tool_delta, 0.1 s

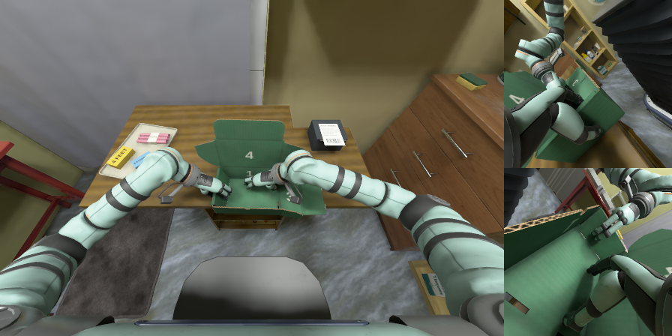R 31 544 263, -1 99 16, -99 -2 10, 81, tips 13 -7 102, 17 83 106, 3 90 105. L -109 521 220, 9 100 0, -99 9 4, 24, tips 13 -24 103, 17 -60 106, 3 -60 105. Base. Head 0 48. Camera 1318, 0 84 54, 100 0 0

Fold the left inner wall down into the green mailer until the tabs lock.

R502498509502500500486t504501501i502490501m500500500 L499497502484501500502t499499499i500497500m500497500 B500500500
